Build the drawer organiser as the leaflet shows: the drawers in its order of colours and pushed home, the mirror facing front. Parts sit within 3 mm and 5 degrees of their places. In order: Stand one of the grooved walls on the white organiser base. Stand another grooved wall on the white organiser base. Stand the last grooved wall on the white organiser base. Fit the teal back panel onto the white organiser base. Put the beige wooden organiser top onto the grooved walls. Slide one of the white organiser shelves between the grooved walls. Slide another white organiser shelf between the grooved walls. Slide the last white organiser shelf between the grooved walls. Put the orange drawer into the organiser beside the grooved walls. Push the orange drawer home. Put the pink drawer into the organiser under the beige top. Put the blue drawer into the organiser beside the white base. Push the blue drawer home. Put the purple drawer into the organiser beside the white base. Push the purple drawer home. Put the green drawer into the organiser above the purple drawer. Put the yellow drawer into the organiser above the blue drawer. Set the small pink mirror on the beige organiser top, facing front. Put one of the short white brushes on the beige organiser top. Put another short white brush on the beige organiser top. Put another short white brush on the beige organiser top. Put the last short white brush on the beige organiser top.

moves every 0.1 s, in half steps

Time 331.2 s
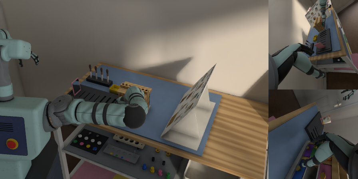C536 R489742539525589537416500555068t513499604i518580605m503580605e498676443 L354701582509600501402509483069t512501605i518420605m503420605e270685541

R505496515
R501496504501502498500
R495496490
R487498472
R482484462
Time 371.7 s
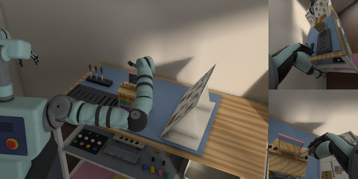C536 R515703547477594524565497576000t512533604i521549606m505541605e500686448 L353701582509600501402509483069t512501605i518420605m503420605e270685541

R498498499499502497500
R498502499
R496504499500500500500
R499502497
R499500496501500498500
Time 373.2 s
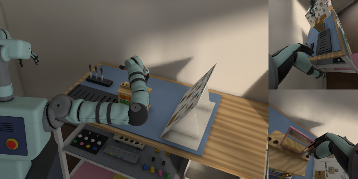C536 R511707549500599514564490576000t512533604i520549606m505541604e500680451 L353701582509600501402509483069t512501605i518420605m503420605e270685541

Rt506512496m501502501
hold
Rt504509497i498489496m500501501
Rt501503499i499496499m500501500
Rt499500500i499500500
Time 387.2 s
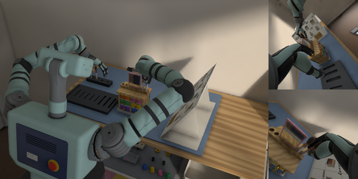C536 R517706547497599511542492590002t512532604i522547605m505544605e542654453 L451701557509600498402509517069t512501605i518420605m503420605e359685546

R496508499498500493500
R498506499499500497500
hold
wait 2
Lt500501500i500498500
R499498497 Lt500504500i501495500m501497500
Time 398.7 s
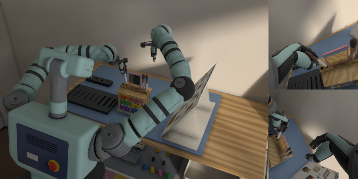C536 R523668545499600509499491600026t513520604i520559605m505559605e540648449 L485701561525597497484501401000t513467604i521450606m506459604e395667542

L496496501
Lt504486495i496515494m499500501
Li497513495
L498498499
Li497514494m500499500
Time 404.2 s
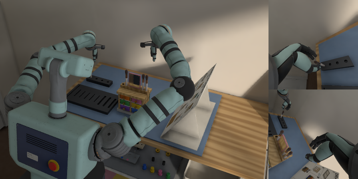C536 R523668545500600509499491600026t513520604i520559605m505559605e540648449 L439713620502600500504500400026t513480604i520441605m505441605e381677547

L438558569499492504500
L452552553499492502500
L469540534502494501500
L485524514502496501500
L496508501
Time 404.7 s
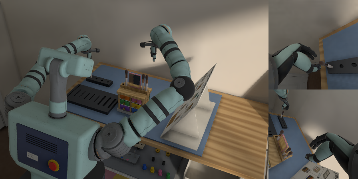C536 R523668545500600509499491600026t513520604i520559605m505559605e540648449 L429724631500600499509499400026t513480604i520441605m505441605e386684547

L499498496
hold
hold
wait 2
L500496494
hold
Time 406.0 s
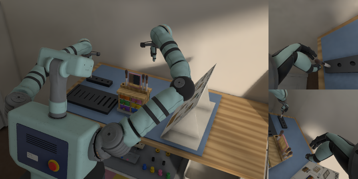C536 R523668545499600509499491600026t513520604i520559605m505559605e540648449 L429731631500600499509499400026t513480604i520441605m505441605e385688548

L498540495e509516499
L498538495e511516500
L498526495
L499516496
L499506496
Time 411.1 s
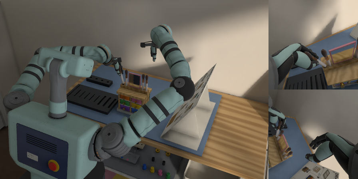C536 R523668545499600509499491600026t513520604i520559605m505559605e540648449 L481703563531595495483500401000t512467604i521451607m505458604e388669545

hold
hold
hold
L496496501
hold
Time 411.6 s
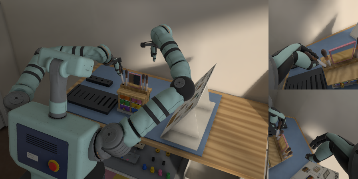C536 R523668545499600509499491600026t513520604i520559605m505559605e540648449 L481703563532595495483500402000t512467604i521451607m505458604e387669545

hold
L498498499
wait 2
L499502497502498501500
L499506497504496501500
L497504497
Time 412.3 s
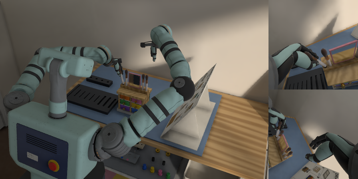C536 R523668545499600509499491600026t513520604i520559605m505559605e540648449 L481704563531595497484502401000t512467604i521451607m505458604e388670545

L497500497501500503500
L501500496505500510500
L508498494509500518500
L514498490509500522500
L514500490511500523500
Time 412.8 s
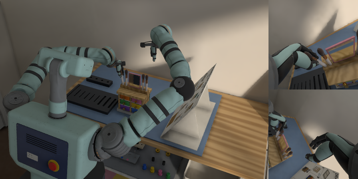C536 R523668545500600509499491600026t513520604i520559605m505559605e540648449 L482705562519598502484505401000t512467604i521451607m505458604e394667543

L509504493510500519500i496515494m501497501
L504506495507500511500
L501508496502500505500i497514494
L499506497501500503500t503492498i497513495
L499502497
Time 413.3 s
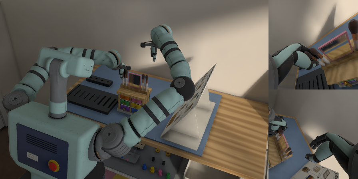C536 R523668545499600509499491600026t513520604i520559605m505559605e540648449 L484708562509599507483509402000t512467604i522453606m505457604e400666541

Li495514494
Li495513495
hold
Lt503494498i497510497m500498501
Lt501498500i500504499m500499501
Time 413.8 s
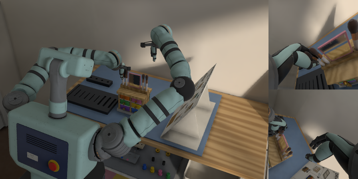C536 R523668545499600509499491600026t513520604i520559605m505559605e540648449 L484708561509599507483509402000t513467604i521451607m505457604e400666541

Lt499501500i501501499m500499500
Lt499502500i500500499m500498500
Li500499499m500497500
Lt500503500i499498500m500496501
Lt500506500i500494499m500491501
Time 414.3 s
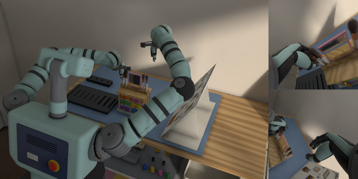C536 R523668545499600509499491600026t513520604i520559605m505559605e540648449 L484708561509599507483509402005t512470604i523449606m505456603e400666541

Lt500511500i499489499m501484501
Lt500509500i498491499m501485501
Li498496500m500492501
hold
Li499502500
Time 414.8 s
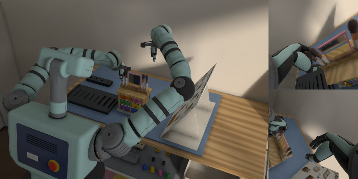C536 R523668545499600509499491600026t513520604i520559605m505559605e540648449 L484708561509599507483509402027t512480604i520440606m505441605e400666541

L496494499m500501500
L496478499
L498456499
L498434499
L495424496
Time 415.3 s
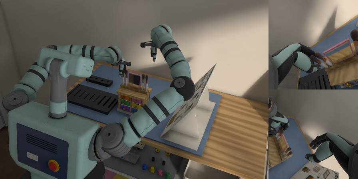C536 R523668545499600509499491600026t513520604i520559605m505559605e540648449 L484701562509599507483508402026t512480604i520441606m505441605e400662539

L492442487
L486466474
L475476451
L466482429
L461490417
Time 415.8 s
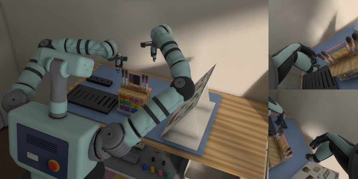C536 R523668545499600509499491600026t513520604i520559605m505559605e540648449 L479690551510599508483509402026t512480604i520441606m505441605e396653537

L461500417
L470504434
L479504457
L488504479
hold
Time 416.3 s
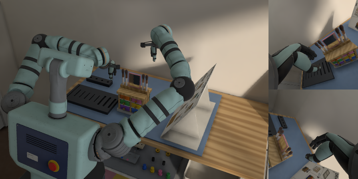C536 R523668545499600509499491600026t513520604i520559605m505559605e540648449 L472691537509599508483509402026t512480604i520441606m505441605e393647534

hold
hold
hold
hold
hold
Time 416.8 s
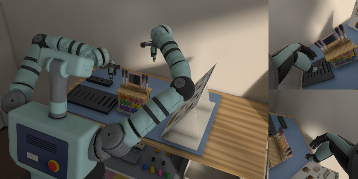C536 R523668545499600509499491600026t513520604i520559605m505559605e540648449 L472691537509599507483509402026t512480604i520441606m505441605e393647534

hold
hold
hold
hold
hold
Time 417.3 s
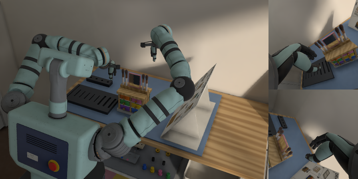C536 R523668545499600509499491600026t513520604i520559605m505559605e540648449 L472691537509599507483509402026t512480604i520441606m505441605e393647534

done
